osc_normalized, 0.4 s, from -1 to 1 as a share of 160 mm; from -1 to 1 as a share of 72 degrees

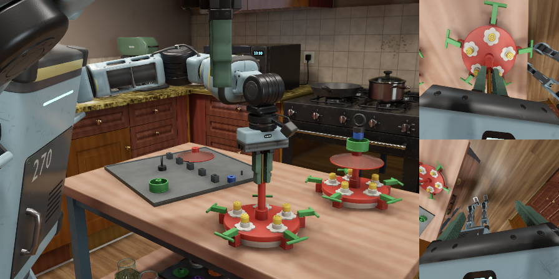R 423 -265 424, 0 0 -100, 0 -100 0, 110. L 536 122 138, 0 0 -100, -94 -34 0, 14. Base. Camera 399 -795 473, 2 97 -25, 100 -2 -2

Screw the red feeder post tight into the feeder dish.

[0.000, 0.000, 0.000, 0.000, 0.000, 0.000, -1.00, 0.003, 0.000, 0.001, 0.000, -0.002, 0.004, 1.00, 0.000, 0.000, 0.000]
